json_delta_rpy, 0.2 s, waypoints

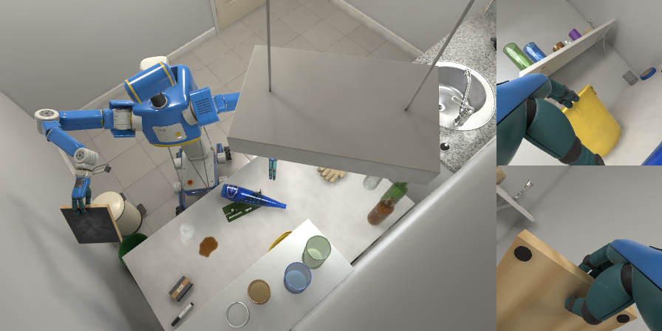R 607 -281 1247, 63 -11 -77, 76 -14 64, 13, tips 13 33 123, 25 59 124, 4 63 125. L 423 516 1009, 61 -13 -78, -76 17 -63, 96, tips 15 12 123, 21 -106 124, 4 -106 125. Base. Camera 1091 445 2451, -45 -3 -89, 10 99 -8

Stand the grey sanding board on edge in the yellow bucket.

{"right": {"position": {"x": -1.4, "y": 1.9, "z": 2.4}, "rotation": {"roll": -0.2, "pitch": -0.4, "yaw": 0.0}, "grip": 0.00, "thumb": {"thumb_x": 6.1, "thumb_y": 30.3, "thumb_z": -13.6}, "index": {"index_x": -4.2, "index_y": -18.5, "index_z": -8.9}, "middle": {"middle_x": 0.2, "middle_y": -10.8, "middle_z": -5.1}}, "left": {"position": {"x": -0.7, "y": 0.8, "z": -0.5}, "rotation": {"roll": -0.2, "pitch": -0.1, "yaw": 0.0}, "thumb": {"thumb_x": 0.0, "thumb_y": -0.1, "thumb_z": 0.0}}, "base": {"forward": 19.9, "left": 27.2, "turn_left": 5.7}}
